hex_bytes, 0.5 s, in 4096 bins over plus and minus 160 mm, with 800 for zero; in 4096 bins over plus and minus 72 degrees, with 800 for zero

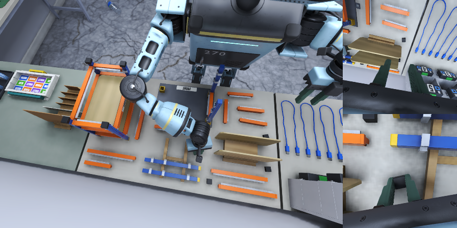R 96 817 88, 5 96 -27, -99 1 -14, 23. L 439 506 226, -3 98 -21, 99 0 -16, 39. Base. Camera 834, -4 94 34, 100 5 0

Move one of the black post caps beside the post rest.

7FD8088007F47FC7FBA2F800800800800800800A56800800800
